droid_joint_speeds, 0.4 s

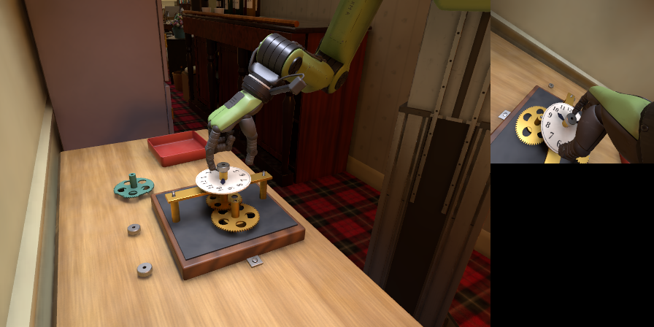R joints -9 22 121 -81 38, 424 -287 140, 0 1 -100, 88 -48 0, 41, tips 15 8 124, 15 85 126, 6 43 74, -10 40 66. Torso joints 819. Base. Camera 848 127 430, -67 -59 -44, -67 75 1

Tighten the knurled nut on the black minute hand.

[0.04, -0.02, -0.03, 0.00, -0.19, 0.61, 0.000, 0.013, 0.000, 0.000, -0.006, -0.003, 0.000, 0.000, 0.000, 0.000, 0.000, 0.000, 0.000, 0.000, 0.000, 0.000]
